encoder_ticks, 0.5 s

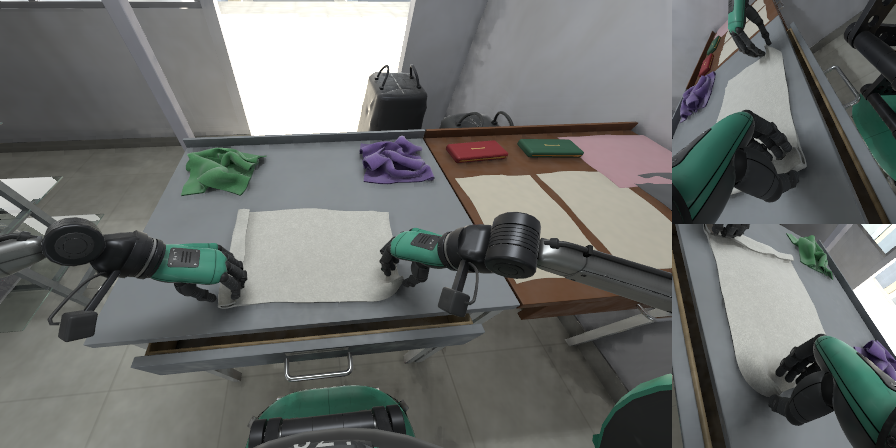R joints 20 76 -35 141 53 -51 19, 357 -157 832, -1 0 -100, 73 68 0, 25, tips 15 27 125, 21 67 127, 3 67 126, -14 70 123, -30 70 111. L joints 103 83 -117 130 103 -43 -46, 346 186 829, 0 0 -100, -18 98 0, 26, tips 15 -27 124, 21 -68 126, 4 -68 126, -14 -70 124, -30 -70 111. Torso joints 221. Base. Head -5 42. Camera 147 -7 1265, 63 -6 -77, -9 -100 1
2278,2917,1653,3657,2649,1464,2266,25,15,27,125,21,67,127,3,67,126,-14,70,123,-30,70,111,3222,2994,720,3527,3216,1559,1527,26,15,-27,124,21,-68,126,4,-68,126,-14,-70,124,-30,-70,111,221,0,0,2048,1991,2527

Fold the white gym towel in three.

2275,2965,1673,3679,2680,1483,2277,50,15,14,125,21,80,126,4,80,125,-13,80,122,-28,82,109,3234,3021,736,3535,3235,1528,1514,50,15,-15,124,21,-80,125,4,-79,125,-12,-80,121,-28,-82,109,221,0,0,2048,1991,2528
